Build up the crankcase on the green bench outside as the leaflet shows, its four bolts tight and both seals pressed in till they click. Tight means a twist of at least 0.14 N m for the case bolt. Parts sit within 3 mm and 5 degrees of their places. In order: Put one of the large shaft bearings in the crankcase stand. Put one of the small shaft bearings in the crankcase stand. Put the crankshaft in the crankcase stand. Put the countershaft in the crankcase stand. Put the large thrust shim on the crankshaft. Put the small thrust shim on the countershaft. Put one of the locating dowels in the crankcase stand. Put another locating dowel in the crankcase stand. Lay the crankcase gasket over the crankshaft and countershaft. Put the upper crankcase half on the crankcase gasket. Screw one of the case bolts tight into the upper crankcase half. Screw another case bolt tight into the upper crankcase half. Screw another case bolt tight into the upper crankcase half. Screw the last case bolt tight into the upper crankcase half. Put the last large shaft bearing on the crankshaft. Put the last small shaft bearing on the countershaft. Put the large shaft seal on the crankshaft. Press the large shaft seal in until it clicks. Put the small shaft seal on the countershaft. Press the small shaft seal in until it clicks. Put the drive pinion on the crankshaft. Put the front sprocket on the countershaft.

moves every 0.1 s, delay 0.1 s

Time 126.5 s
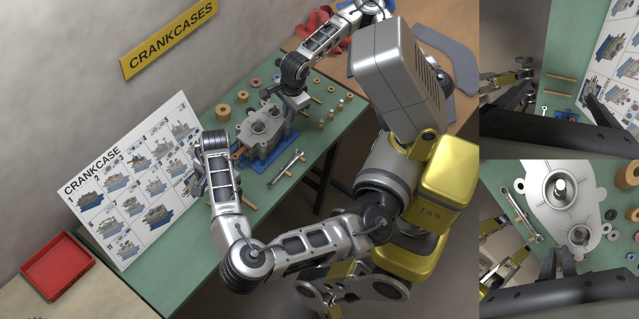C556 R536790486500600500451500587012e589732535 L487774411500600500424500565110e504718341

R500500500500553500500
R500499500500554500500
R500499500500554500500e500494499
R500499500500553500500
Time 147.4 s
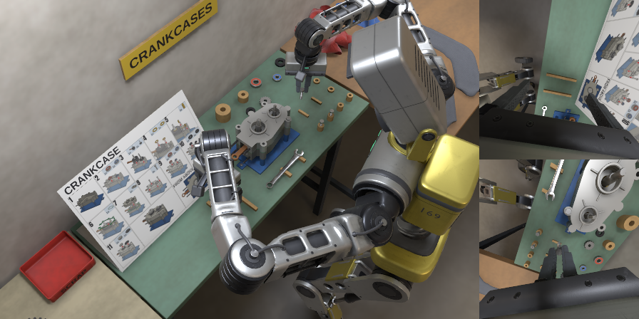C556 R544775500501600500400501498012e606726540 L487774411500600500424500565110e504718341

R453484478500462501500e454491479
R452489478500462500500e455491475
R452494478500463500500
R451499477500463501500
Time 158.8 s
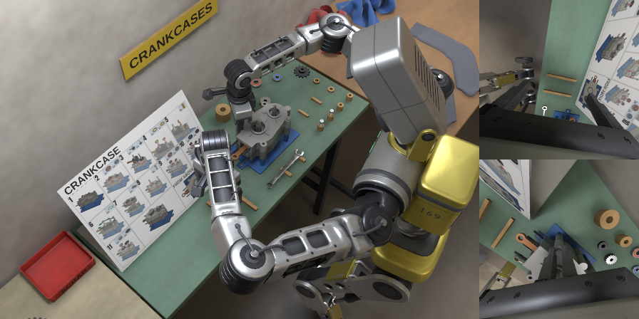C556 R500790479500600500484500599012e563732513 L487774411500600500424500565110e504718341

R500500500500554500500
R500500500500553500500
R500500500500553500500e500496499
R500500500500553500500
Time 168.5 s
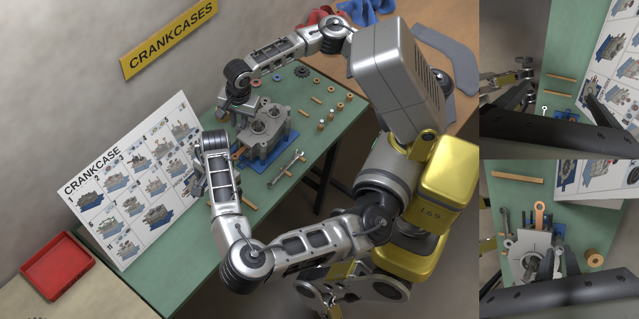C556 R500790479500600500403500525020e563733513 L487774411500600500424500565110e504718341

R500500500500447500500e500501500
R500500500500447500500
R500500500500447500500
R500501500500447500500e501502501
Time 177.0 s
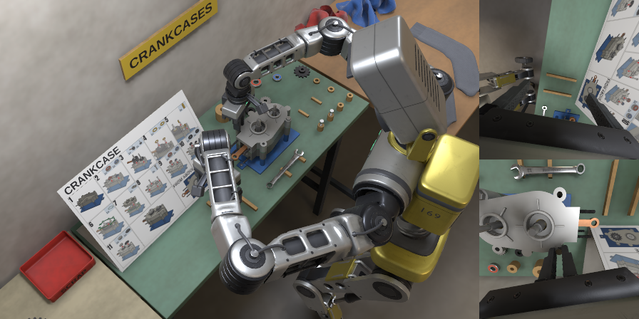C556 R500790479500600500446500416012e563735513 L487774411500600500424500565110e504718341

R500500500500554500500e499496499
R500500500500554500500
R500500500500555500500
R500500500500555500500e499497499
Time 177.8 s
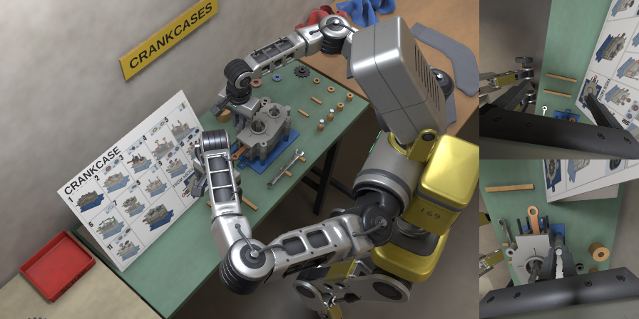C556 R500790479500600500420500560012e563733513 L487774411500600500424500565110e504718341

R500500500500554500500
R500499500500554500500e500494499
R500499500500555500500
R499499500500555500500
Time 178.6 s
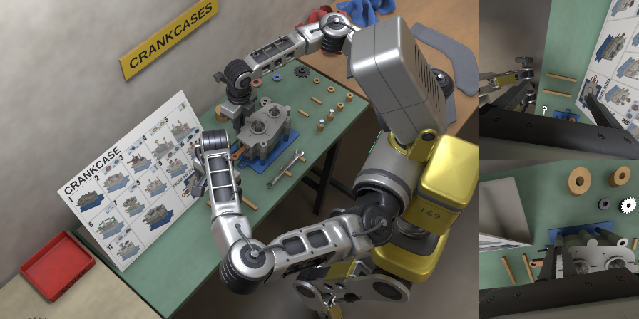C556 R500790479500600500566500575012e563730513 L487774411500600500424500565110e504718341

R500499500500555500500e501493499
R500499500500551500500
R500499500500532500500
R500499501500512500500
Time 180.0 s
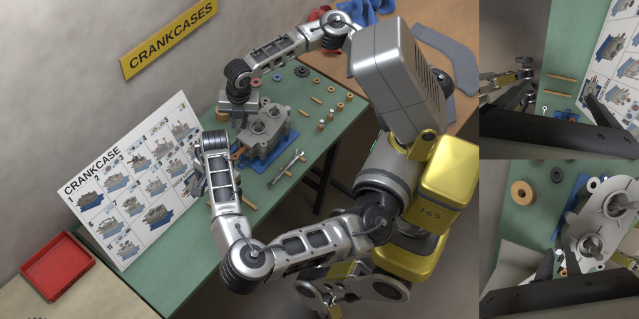C556 R500790479500600500600500494021e563728512 L487774411500600500424500565110e504718341

R500488500500497500500
R501477500500490500500
R504470501500482500504
R515471506500477500500
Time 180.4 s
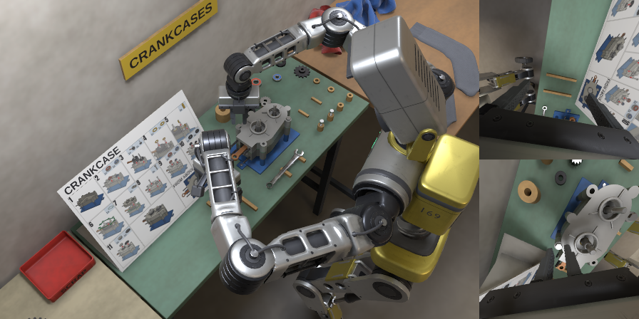C556 R500783479500600500600500505021e564726512 L487774411500600500424500565110e504718341

R528478511500475500500e522487521
R539489515500473500500e531491529
R545499517500471500500
R547504519500470499500
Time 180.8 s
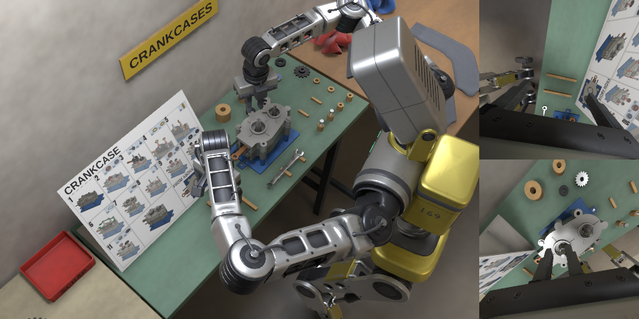C556 R513775484499600500590501543025e573721521 L487774411500600500424500565110e504718341

R548507519500470499500
R548510518500470499500
R547514518500470499500
R545519517500470499500e542512519
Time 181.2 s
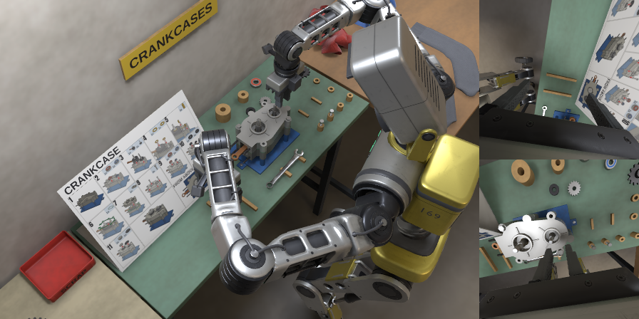C556 R534779492499600500562500579025e590724534 L487774411500600500424500565110e504718341

R543523516500470500500e543513516
R542525516500470500500e544515513
R541527516500470499500
R540528516500470499500
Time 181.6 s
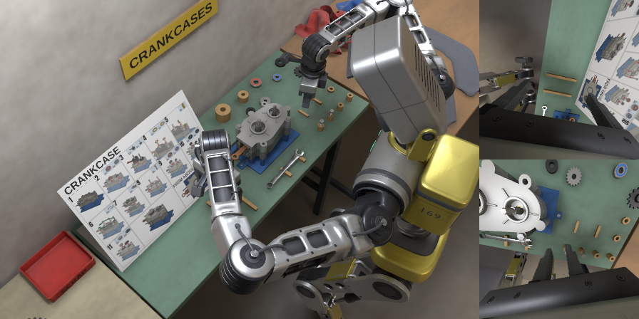C556 R553789500499600500520500598025e609730541 L487774411500600500424500565110e504718341

R539526515500471500500
R536524513501474500500
R530520511501478499500
R520514508500484499500
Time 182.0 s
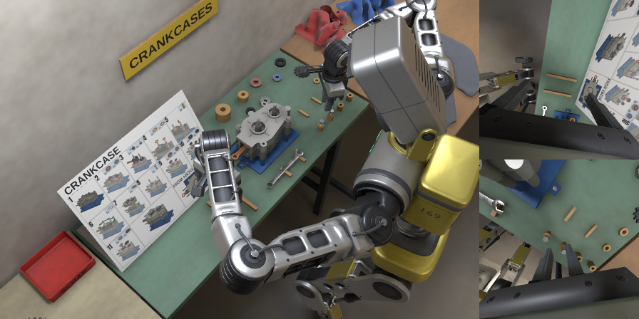C556 R569800506499600500479500598025e629737543 L487774411500600500424500565110e504718341

R512508505500490500500
R506504502
R501501501
hold
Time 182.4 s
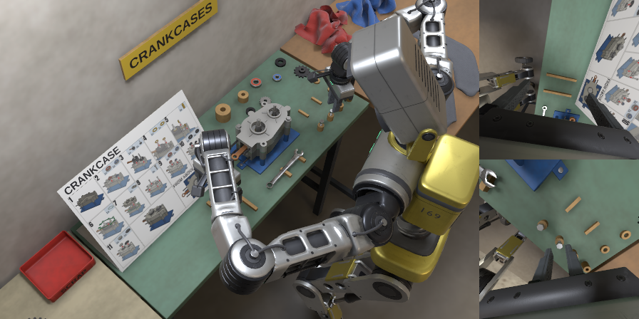C556 R574803508500600500467500594025e637739542 L487774411500600500424500565110e504718341

hold
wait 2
R500503500
R500507500
R500511500
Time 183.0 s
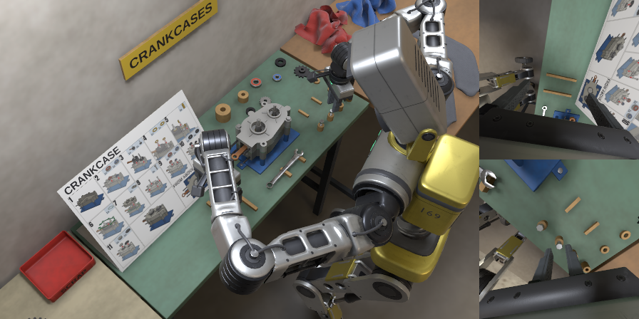C556 R574804508500600500467500595025e637740542 L487774411500600500424500565110e504718341

R500513501
R500511501
R500507500
hold
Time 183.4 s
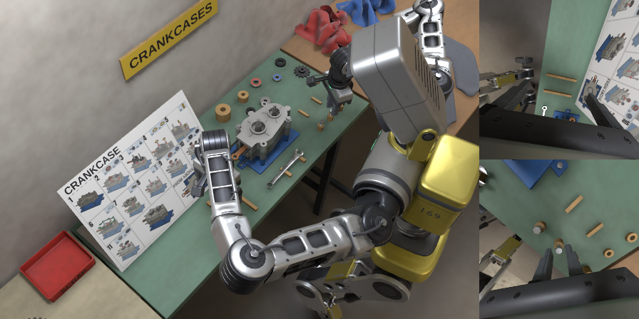C556 R574808508500600500467500595025e636741542 L487774411500600500424500565110e504718341

R500501500
R500500500500500500482
hold
R500500500
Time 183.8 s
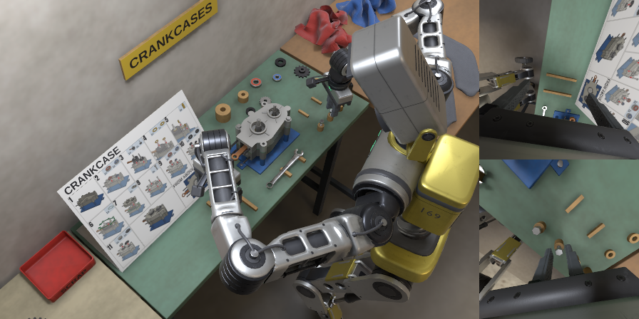C556 R574809508500600500467500595020e636741542 L487774411500600500424500565110e504718341

hold
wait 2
R500495500
R500489500500499500500
R500479500500496500500
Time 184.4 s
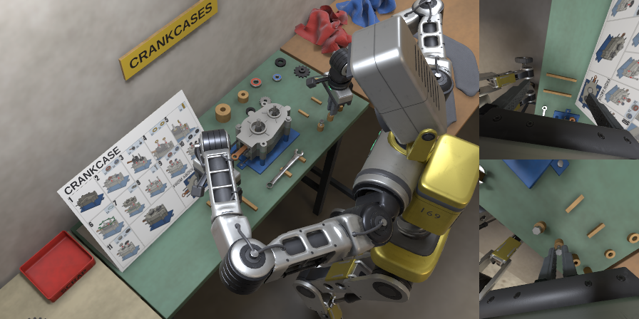C556 R574809508500600500467500595012e636741542 L487774411500600500424500565110e504718341

R498472500500490500500
R492471499500479500500
R485473498500469500500e484487502
R477478497500465499500
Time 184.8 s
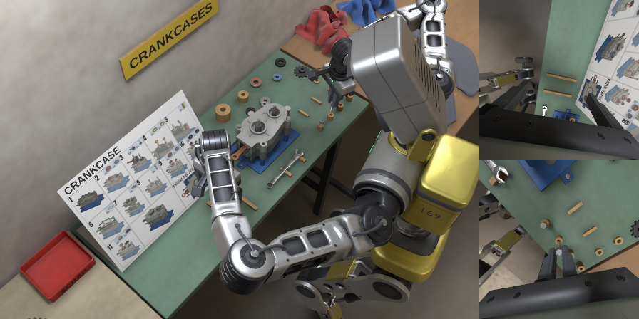C556 R572798508500600500451500587012e636738542 L487774411500600500424500565110e504718341

R473482497500464500500
R471484496500463500500
R471485496500463500500
R471485496500464500500
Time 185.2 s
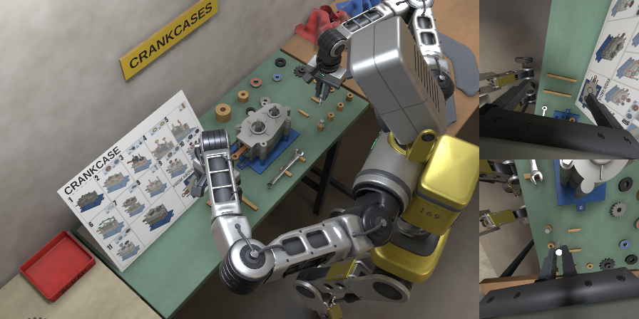C556 R561789507500600500413500550012e623733543 L487774411500600500424500565110e504719341

R471485496500464500500
R471485496500463501500e472489495
R471485497500463501500
R470486497500464501500
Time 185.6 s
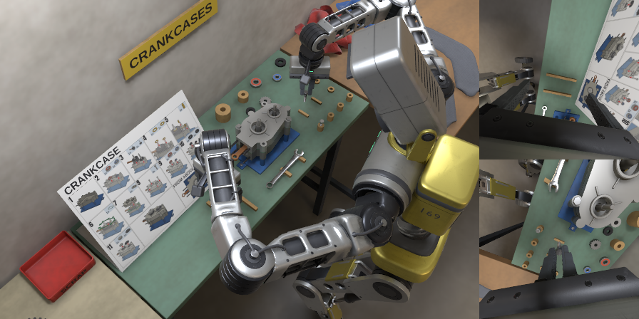C556 R548782505501600500400501496012e610730542 L487774411500600500424500565110e504718341

R469487496500464500500
R469489496500463500500
R469490496500463501500
R469492496500463501500e473496488
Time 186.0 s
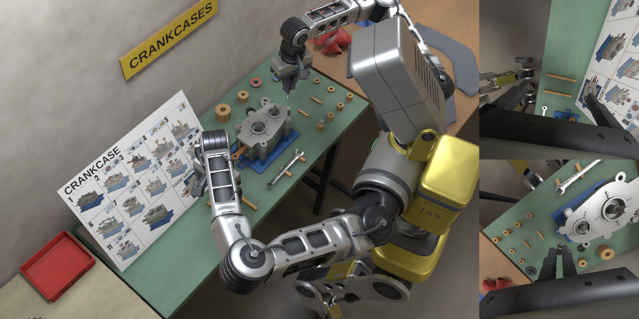C556 R535777503501600500417500444012e597728538 L487774411500600500424500565110e504718341

R469495496500464500500e473497487
R473503497500465500500e477502489
R480512498500469501500e483506492
R489515499500480501500
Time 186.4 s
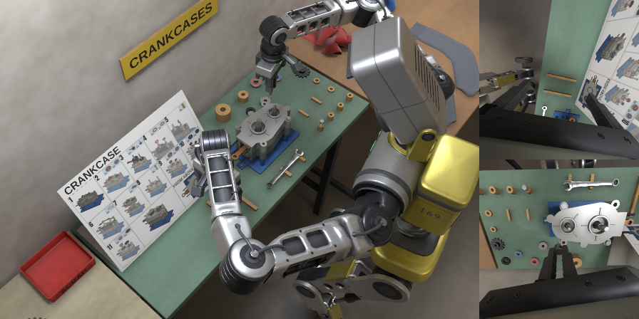C556 R522775501501600500458500409012e586727532 L487774411500600500424500565110e504718341

R497513499500491501500
R500507499
hold
hold
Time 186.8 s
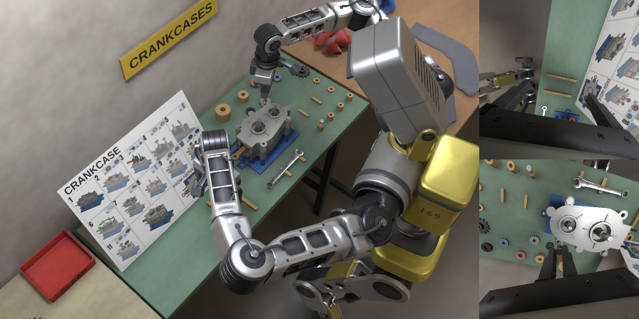C556 R519780500500600500476500403012e584730532 L487774411500600500424500565110e504718341

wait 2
R500503501
R500506501
R500506500
hold
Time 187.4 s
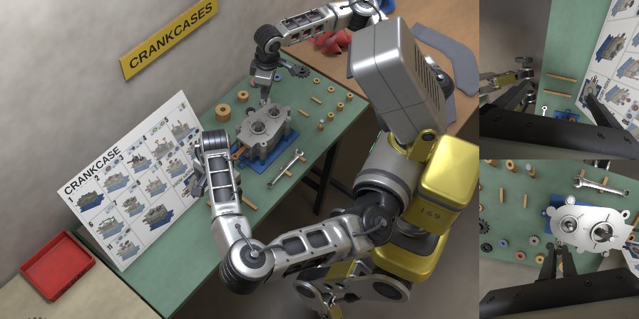C556 R519782501500600500476500403012e584731532 L487774411500600500424500565110e504718341

hold
R500499500500499500500
hold
hold
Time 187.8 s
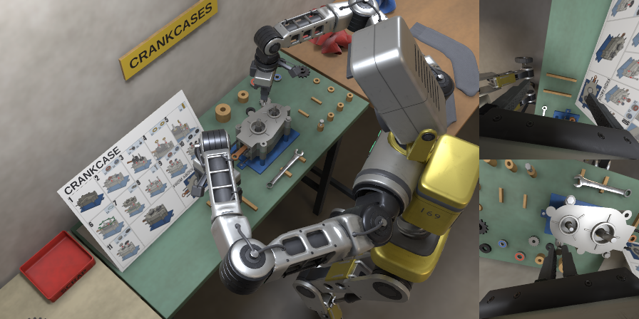C556 R519782501500600500476500403012e584731532 L487774411500600500424500565110e504718341

R500504500
R500509500
R500514500
R500516500
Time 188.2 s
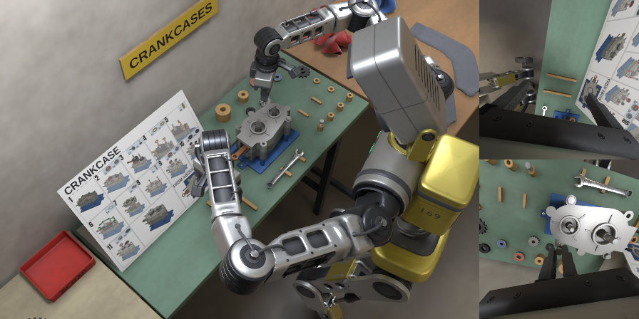C556 R519784501500600500477500403012e584732532 L487774411500600500424500565110e504718341

R501513500
R501508500
hold
R500501500
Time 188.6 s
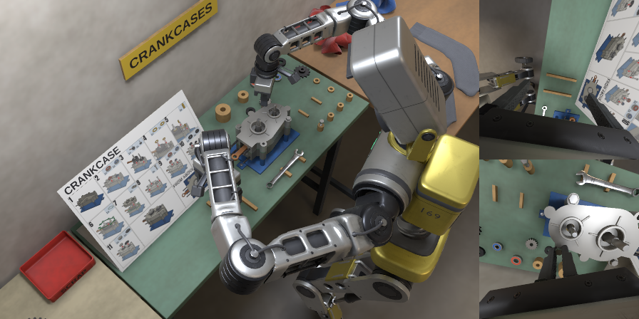C556 R519789501500600500477500403012e584735532 L487774411500600500424500565110e504718341

hold
hold
R500501500500523500500
R500501500500545500500e499495499
R500501500500553500500
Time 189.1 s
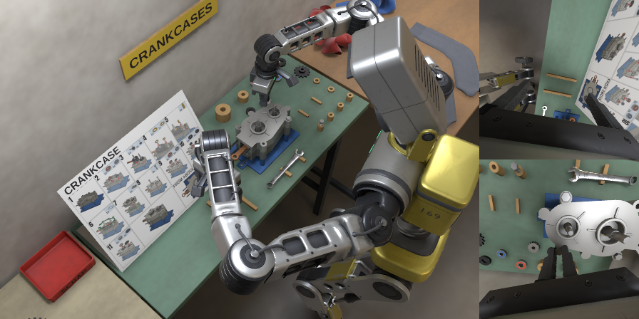C556 R519789501500600500455500411012e584735532 L487774411500600500424500565110e504718341

R500501500500554500500
R500501500500554500500
R500501500500554500500e499496499
R500501500500554500500
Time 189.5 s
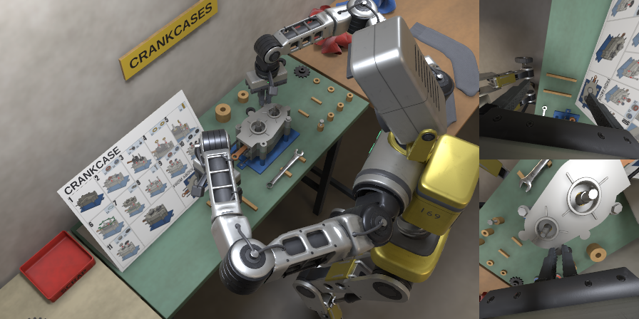C556 R519789501500600500404500471012e584734532 L487774411500600500424500565110e504718341

R500501500500554500500
R500501500500554500500
R500501500500554500500e501496500
R500501500499554500500
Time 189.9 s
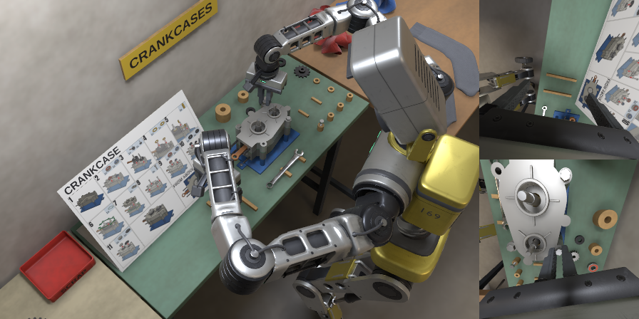C556 R519789501500600500413500550012e584733532 L487774411500600500424500565110e504718341

R500501500499554500500
R500501500500554500500
R500500500500554500500e499497499
R500500500500553500500
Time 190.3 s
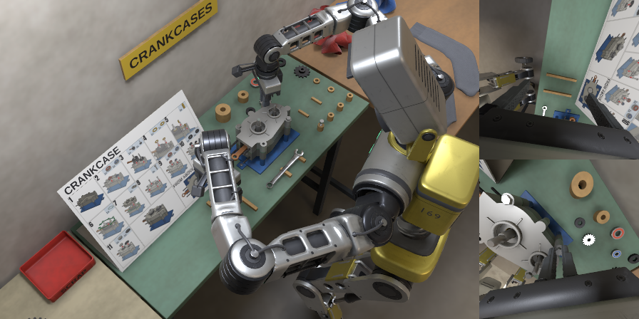C556 R519789501500600500477500597012e584732532 L487774411500600500424500565110e504718341

R500500500500553500500e500494499
R500500500500554500500
R500500500500554500500
R500500500500554500500
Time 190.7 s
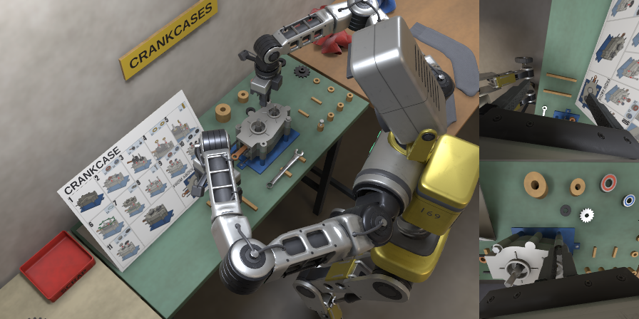C556 R519790501500600500555500584012e584730532 L487774411500600500424500565110e504718341

R500500500500554500500e500495499
R500500500500553500500
R500500500500553500500
R500500500500554500500e500495499
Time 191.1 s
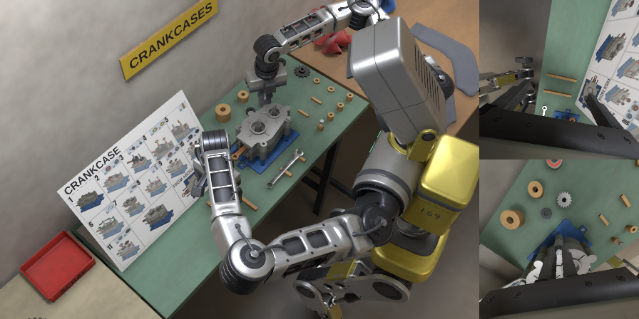C556 R519790501500600500598500519012e584728531 L487774411500600500424500565110e504718341

R500500500500554500500
R500500500500554500500
R500500500500551500510
R500500500500532500508
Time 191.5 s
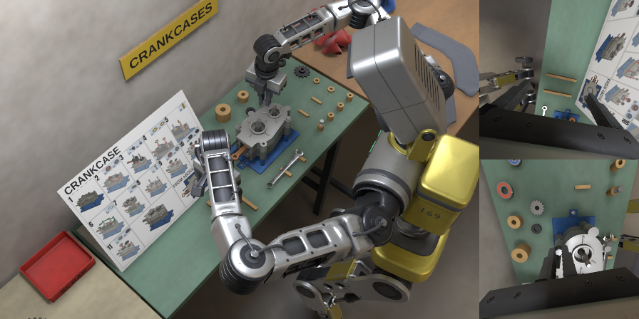C556 R519790501500600500581500442014e584727531 L487774411500600500424500565110e504718341

R500500500500510500500
R500501500500493500500e500496499
R500502500500482500500
R499501500500468501500
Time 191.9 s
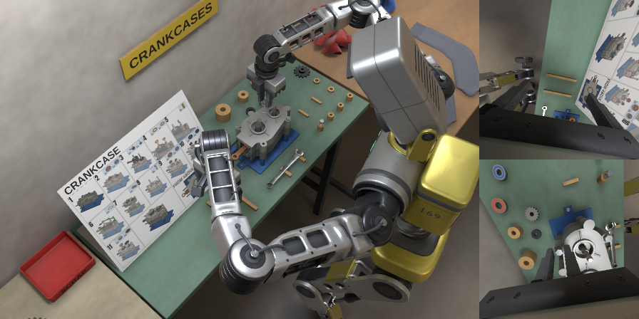C556 R519790501500600500575500434020e584726531 L487774411500600500424500565110e504718341

R500501500500455500500
R500501500500449500500
R500500500500448500500e501502501
R500500500500448500500
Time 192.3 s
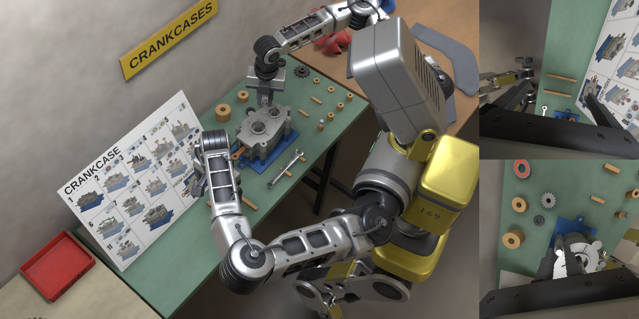C556 R519790501500600500600500494020e584728531 L487774411500600500424500565110e504718341

R500500500500448500500
R500500500500449500500
R500500500500449500500e500501500
R500500500500448500500
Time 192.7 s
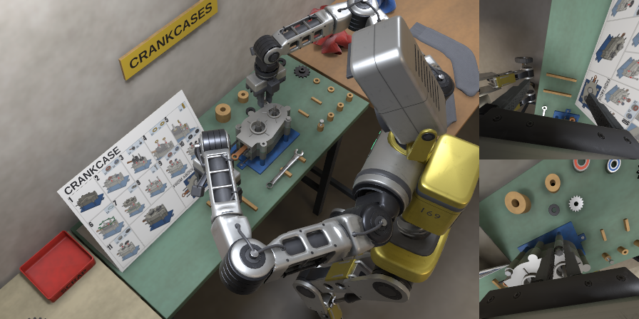C556 R519790501500600500575500566020e584730532 L487774411500600500424500565110e504718341

R500500500500448500500
R500500500500448500500
R500500500500448500500e500500500
R500500500500448500500
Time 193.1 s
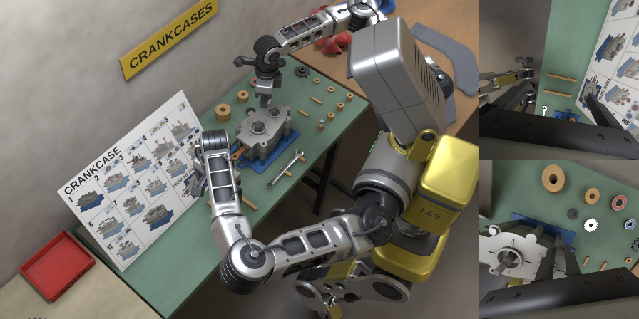C556 R519790501500600500506500600020e584731532 L487774411500600500424500565110e504718341

R500500500500448500500
R500501500500448500500
R500500500500448500500e500500500
R500500500500448500500
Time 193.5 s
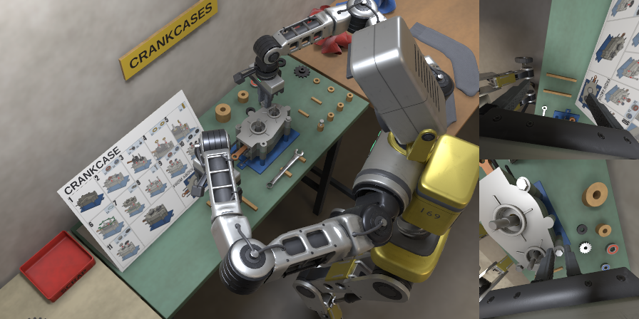C556 R519790501500600500434500575020e584733532 L487774411500600500424500565110e504718341

R500500500500448500500
R500500500500449500500
R500500500500449500500e500500500
R500500500500448500500
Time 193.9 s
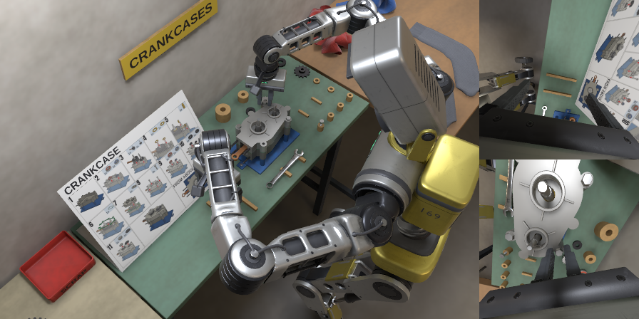C556 R519790501501600500400501507020e584734532 L487774411500600500424500565110e504718341

R500499500500448501500
R500500500500448500500
R500500500500448500500e500500500
R500501500500448500500
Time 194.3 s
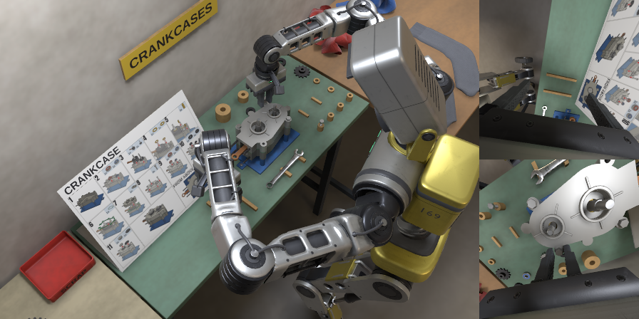C556 R519790501500600500425500434020e584734532 L487774411500600500424500565110e504718341

R500500500500452500500
R500500500500470500500
R500500500500489500500
hold
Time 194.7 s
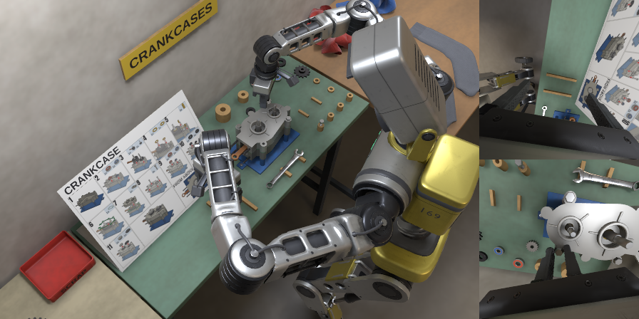C556 R519790501500600500472500404020e584735532 L487774411500600500424500565110e504718341

R500500500500500500487
hold
hold
hold
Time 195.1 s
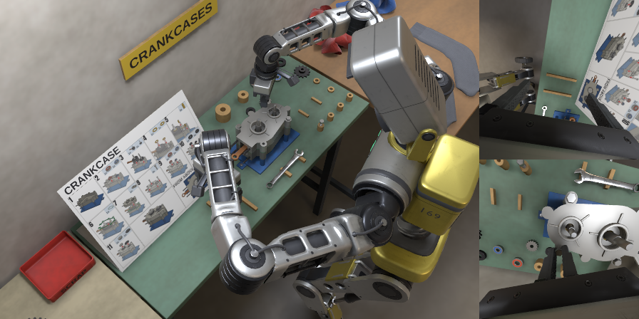C556 R519790501500600500472500404012e584735532 L487774411500600500424500565110e504718341

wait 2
R500500500500523500500e501495500
R500500500500545500500
R500500500500553500500
R500500500500553500500
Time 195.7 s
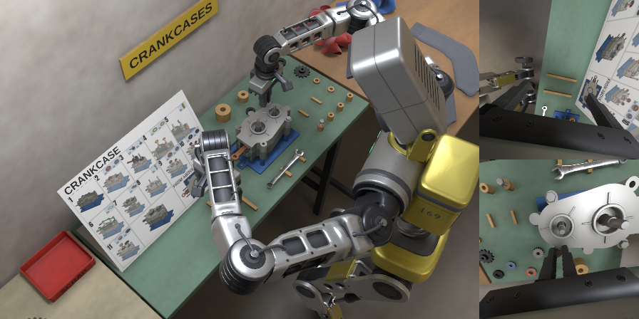C556 R519790501500600500435500424012e584734532 L487774411500600500424500565110e504718341

R500500500500553500500e501496500
R500500500500553500500
R500500500500553500500
R500500500500553500500
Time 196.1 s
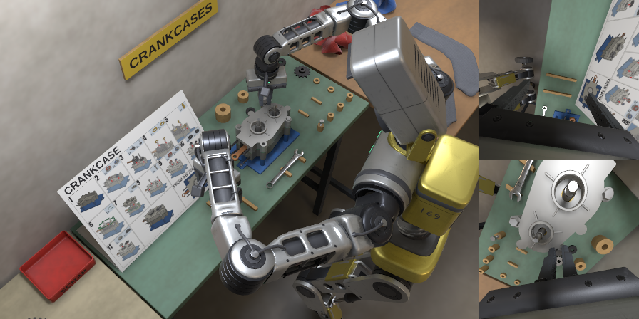C556 R519790501500600500400500495012e584733532 L487774411500600500424500565110e504718341

R500500500500554500500e499495499
R500499500500554500500
R500499500500553500500
R500499500500553500500
